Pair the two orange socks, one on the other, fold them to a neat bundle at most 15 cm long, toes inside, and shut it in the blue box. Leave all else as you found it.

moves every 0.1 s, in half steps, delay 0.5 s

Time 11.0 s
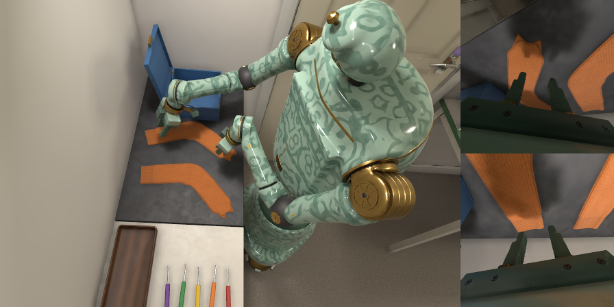C560 R456739406460591487532500405040e537704451 L515738391473594521438500422040e564709319

R483546490 L485546510
R484542492500502500500 L488542507
R485534495 L492536507
R490524496 L493528505
R493516499 L495518504
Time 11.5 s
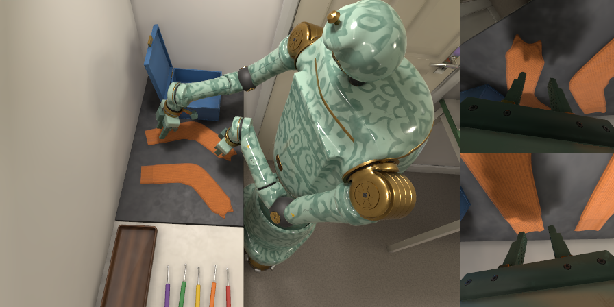C560 R454744406460591487531500405040e537705449 L514744392474594521438500422040e562709319

R497508499
hold
L499508498
hold
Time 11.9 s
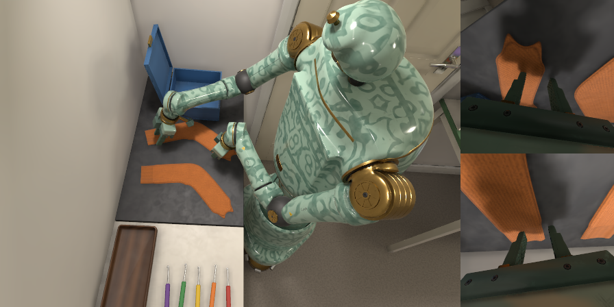C560 R451752404460591488530500405040e535705445 L511752394474594521437500422040e561708319

hold
R501504502
R499508503499502503492 L500506500499498503492
R498506505 L503506501
